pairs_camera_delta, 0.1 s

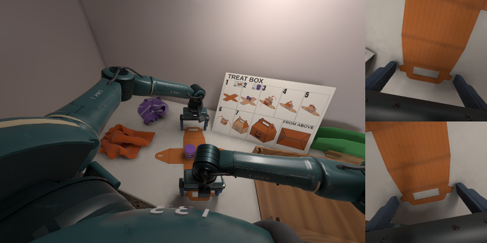R 60 247 463, 0 74 67, 100 -1 1, 110. L 58 34 700, 0 74 67, -100 0 -1, 110. Base. Camera 511, 0 -74 -67

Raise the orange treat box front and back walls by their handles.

R: position x=+0 y=+7 z=+6 rotation rx=+0.1 ry=+0.0 rz=+0.0 | L: position x=+0 y=+7 z=+6 | base forward=+0 left=+0 turn_left=+0.0
